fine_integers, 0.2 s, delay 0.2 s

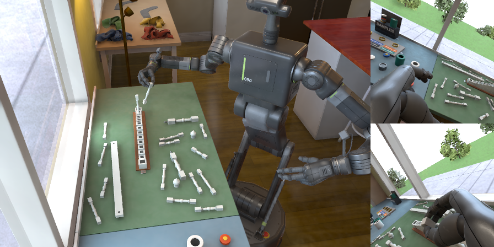R 152 -554 1024, 49 80 -33, 87 -44 24, 10, tips 14 34 124, 23 59 126, 6 59 125, -10 43 56, -22 42 51. L 365 297 1076, -22 -84 -50, -97 25 0, 96, tips 15 12 123, 23 -106 124, 6 -106 125, -10 -40 66, -22 -39 60. Base. Camera 1276 499 1893, -65 -48 -59, -59 81 0
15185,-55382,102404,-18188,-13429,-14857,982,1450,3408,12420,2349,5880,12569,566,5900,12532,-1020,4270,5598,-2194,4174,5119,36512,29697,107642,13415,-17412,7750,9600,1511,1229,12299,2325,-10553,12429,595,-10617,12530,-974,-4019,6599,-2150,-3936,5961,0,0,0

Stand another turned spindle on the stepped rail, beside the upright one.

18227,-61166,102003,-18265,-9376,-16582,0,1605,5603,11532,2157,4751,12156,572,4876,12046,-1072,4327,5593,-2127,4085,5198,36512,29694,107638,13412,-17409,7750,9600,1505,1201,12308,2308,-10565,12424,600,-10619,12530,-976,-4022,6592,-2066,-3856,5915,-1,3,-1
